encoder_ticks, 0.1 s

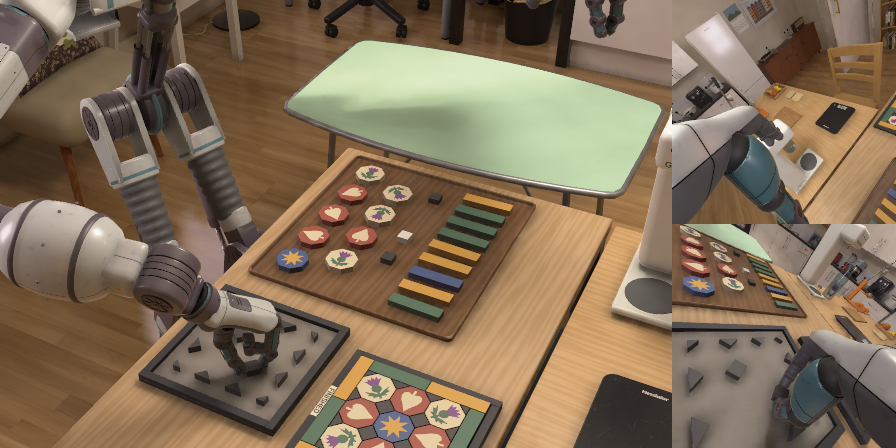R joints 64 62 -57 102 89 -51 -39, 646 -284 32, 0 0 -100, 43 90 0, 8, tips 21 38 153, 24 77 154, 9 55 79. L joints 93 49 -31 106 58 -105 33, 740 325 499, 0 0 -100, -100 0 0, 119, tips 22 14 152, 30 -130 154, 6 -130 154. Torso joints 465. Camera 1594 -889 1135, -62 52 -59, 65 76 -1
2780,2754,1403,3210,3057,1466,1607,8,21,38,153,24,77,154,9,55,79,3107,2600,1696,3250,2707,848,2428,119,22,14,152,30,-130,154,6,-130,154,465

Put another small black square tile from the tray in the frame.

2780,2754,1404,3210,3057,1467,1606,0,22,42,152,25,73,153,9,55,79,3107,2600,1695,3249,2707,848,2428,119,22,14,152,30,-130,154,6,-130,154,465
